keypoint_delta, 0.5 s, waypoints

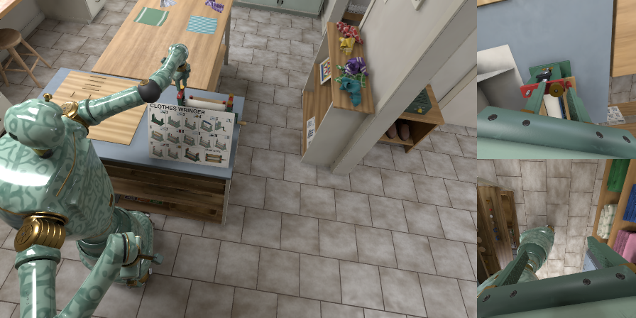R -243 946 179, 0 100 0, 12 0 -99, 110. L -216 1014 1096, -2 100 0, 52 1 86, 40. Base. Camera 1219, 7 84 54, 100 -9 0

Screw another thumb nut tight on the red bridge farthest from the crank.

R500500500499499500499500500 L500500500488500455512500545 B500500500
